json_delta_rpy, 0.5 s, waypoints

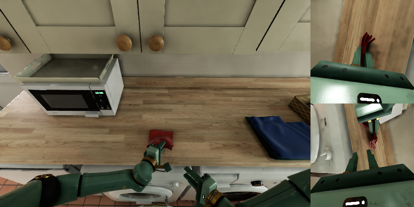R 277 -141 961, 76 53 -38, 45 0 89, 28. L 407 -39 966, 81 -47 -36, -40 0 -92, 10. Base. Head 0 46. Camera 99 0 1583, 70 0 -72, 0 -100 0

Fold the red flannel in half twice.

{"left": {"position": {"x": -19.5, "y": 0.4, "z": -22.6}, "rotation": {"roll": 0.0, "pitch": -9.9, "yaw": 0.0}, "grip": 0.05}, "base": {"forward": 0.1, "left": 0.0, "turn_left": 0.0}}
